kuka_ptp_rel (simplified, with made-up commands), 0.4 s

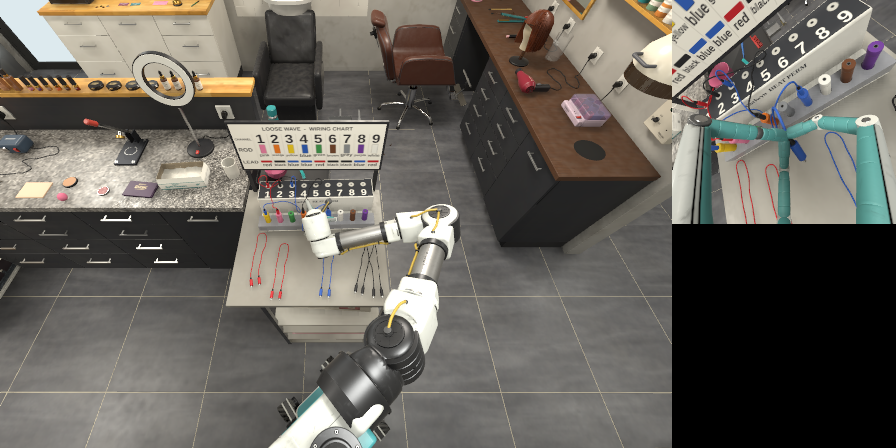R joints 62 72 -88 124 27 -78 -102, 574 -430 1061, 52 -37 -77, -80 10 -59, 0, tips 0 0 166, 7 5 166, -6 4 166. Torso joints 533. Base. Head -42 57. Camera 26 -57 2044, 40 -35 -85, -66 -75 0

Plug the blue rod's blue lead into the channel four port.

PTP_REL {A1 1.10, A2 -2.19, A3 -1.50, A4 -10.99, A5 -10.64, A6 6.64, A7 1.50}
GRIP(6.9)
SET_torso({t1 0.9})
